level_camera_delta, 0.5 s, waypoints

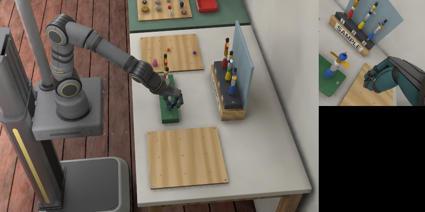R 19 1151 1044, 0 100 0, 100 0 1, 5, tips 12 28 105, 21 45 106, 5 47 106. Base. Camera 1286, -2 74 67, 100 3 0

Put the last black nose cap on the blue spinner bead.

R488454578501492500495t500504500i499497499m500499499 B500500500
